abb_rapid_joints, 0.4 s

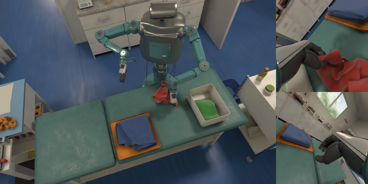R joints 73 73 -85 139 11 -67 84, 480 -261 963, 39 0 -92, 92 0 39, 26, tips 15 27 124, 21 67 126, 4 68 125. L joints 60 31 -71 91 34 -83 79, 533 166 796, -20 -8 -98, -91 -36 21, 3, tips 15 -37 123, 27 -54 124, 5 -58 125. Torso joints 291. Base. Camera 1377 151 2253, -52 -17 -84, -21 98 -7
T_ROB_R: MoveAbsJ [73.1,72.8,-84.9,139.3,11.1,-67.0,84.2], vmax, fine, tool0;
T_ROB_R: g_MoveTo 26.0;
T_ROB_R: Set_thumb [14.9,26.5,123.9];
T_ROB_R: Set_index [21.2,67.4,125.5];
T_ROB_R: Set_middle [3.9,67.8,124.9];
T_ROB_L: MoveAbsJ [60.3,30.9,-70.7,91.1,34.1,-83.1,78.6], vmax, fine, tool0;
T_ROB_L: g_MoveTo 3.1;
T_ROB_L: Set_thumb [15.4,-37.4,123.4];
T_ROB_L: Set_index [26.6,-53.6,124.5];
T_ROB_L: Set_middle [4.8,-57.5,124.6];
Set_torso [291.4];
Set_base [0.0,0.0,0.0];

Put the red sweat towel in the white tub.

T_ROB_R: MoveAbsJ [73.0,72.7,-85.0,139.2,11.0,-66.9,84.2], vmax, fine, tool0;
T_ROB_R: g_MoveTo 25.9;
T_ROB_R: Set_thumb [15.0,26.4,123.9];
T_ROB_R: Set_index [21.2,66.7,125.5];
T_ROB_L: MoveAbsJ [61.4,31.5,-71.4,94.5,34.1,-85.9,80.9], vmax, fine, tool0;
T_ROB_L: g_MoveTo 0.0;
T_ROB_L: Set_thumb [18.8,-68.0,109.4];
T_ROB_L: Set_index [19.8,-36.5,116.9];
T_ROB_L: Set_middle [4.7,-46.9,120.2];
